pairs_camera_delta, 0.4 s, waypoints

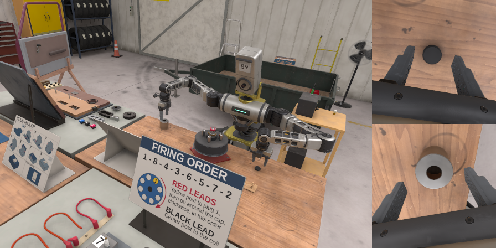R -156 -59 1713, -6 88 47, 33 -43 84, 86. L 419 214 1358, 9 76 65, 82 31 -47, 56. Base. Camera 865, 6 -88 -47

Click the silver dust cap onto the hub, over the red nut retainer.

R: position x=-2 y=+50 z=+26 rotation rx=+0.1 ry=+0.1 rz=-0.1 | L: rotation rx=-0.1 ry=+0.1 rz=+0.0 | base forward=+0 left=+0 turn_left=+0.0
